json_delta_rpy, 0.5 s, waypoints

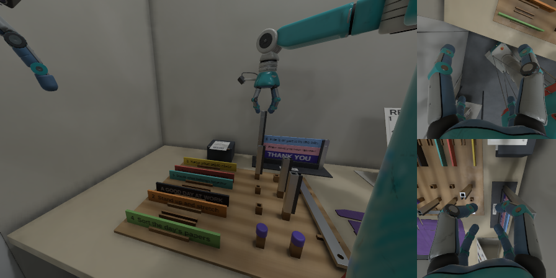R 375 -603 255, -2 -1 -100, -30 -95 1, 45, tips 0 -29 123, 30 0 123, 0 29 123, -30 0 123. L 419 6 325, 0 0 -100, 0 -100 0, 126, tips 0 73 123, 73 0 123, 0 -73 123, -73 0 123. Base. Head -46 17. Camera 142 -67 311, 66 -68 -30, -72 -70 0

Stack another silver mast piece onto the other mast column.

{"right": {"position": {"x": -25.5, "y": 54.9, "z": -61.0}, "rotation": {"roll": 0.1, "pitch": -0.4, "yaw": -36.4}, "grip": 0.37, "thumb": {"thumb_x": 0.0, "thumb_y": 0.3, "thumb_z": -0.1}, "index": {"index_x": -0.8, "index_y": 0.0, "index_z": 0.0}, "middle": {"middle_x": 0.0, "middle_y": 0.8, "middle_z": -0.3}, "ring": {"ring_x": 0.0, "ring_y": 0.0, "ring_z": -0.2}}, "left": {"rotation": {"roll": 0.0, "pitch": -0.1, "yaw": 0.0}}, "base": {"forward": -0.1, "left": 0.0, "turn_left": 0.0}}
